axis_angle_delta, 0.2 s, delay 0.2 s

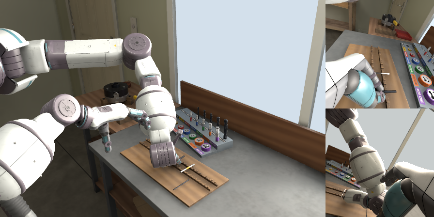R 578 161 282, 12 38 -92, 58 72 37, 119, tips 21 -14 152, 30 130 154, 6 130 154. L 640 409 29, 31 62 -72, 94 -31 14, 0, tips 21 -47 152, 25 -68 155, 9 -55 80. Base. Camera 1068 -556 790, -40 81 -44, 91 42 -5

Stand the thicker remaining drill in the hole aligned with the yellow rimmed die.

right position: 0.0 0.1 0.0; thumb: 0.0 0.0 0.0; index: 0.0 0.0 0.0; middle: 0.0 0.0 0.0
left position: -0.1 0.2 2.4; rotation: -0.27 -0.85 0.45 1.8; thumb: 0.1 -1.2 -0.4; index: 0.2 1.3 -0.5; middle: 0.0 -0.1 -0.1
base: 0.0 0.0 0.0
